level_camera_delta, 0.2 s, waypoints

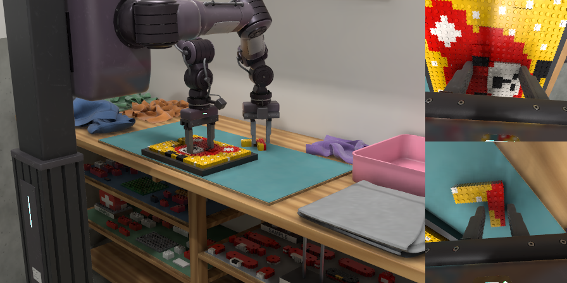R 144 499 1746, 0 100 0, 100 0 6, 34. L -46 487 1636, 0 100 0, -75 0 -67, 70. Base. Camera 538, -1 28 96, 100 2 0

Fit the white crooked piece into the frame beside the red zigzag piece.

R501500500500500500466 L500500500500500500515 B500500500
